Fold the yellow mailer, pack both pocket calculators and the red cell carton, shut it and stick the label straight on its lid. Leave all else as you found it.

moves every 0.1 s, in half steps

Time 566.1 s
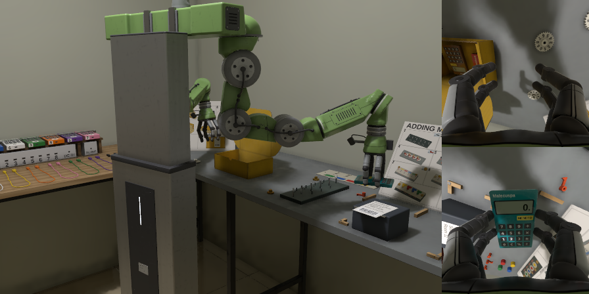C512 R625598575501600500545500589066t518458647i518540646m482540646r482458647e550555567 L485595733513598484438521576066t518541646i518459646m482459646r482541646e453546671

R415500600502472502500
R415500600500470502500
R417500600500470502500
R421500601501472504500e459506516
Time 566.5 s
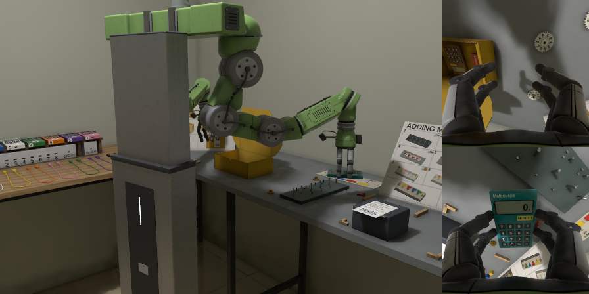C512 R609597594502600499528500596066t518458647i518540646m482540646r482458647e536556571 L485595733513598484438521576066t518541646i518459646m482459646r482541646e453546671

R423500603501472504500e469512517
R424500605502470502500e475506518
R424498605502470502500e479500519
R423498603502472502500e486496522
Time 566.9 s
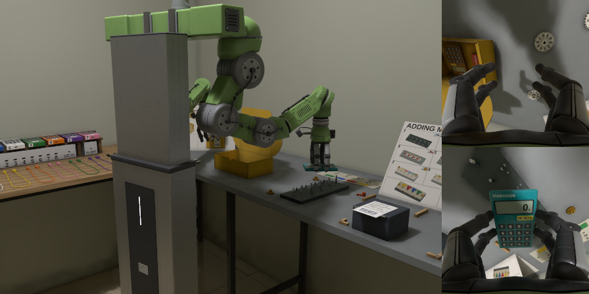C512 R590597618501600499504501600066t518458647i518540646m482540646r482458647e530557575 L485595733513598484438521576066t518541646i518459646m482459646r482541646e453546671

R421500603502472502500e490496525 L498498498
R415500598502472502500e490498527
R408500593502472502500e488498526
R406498590502472502500e489498531
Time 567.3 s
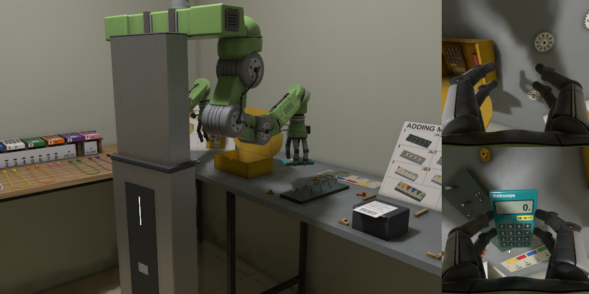C512 R574597637501600499486501599066t518458647i518540646m482540646r482458647e527557580 L485595733513598484438521576066t518541646i518459646m482459646r482541646e453546671

R406498590502472502500
R406500590502470502500
R408500591504470503500
R412498591504472503500
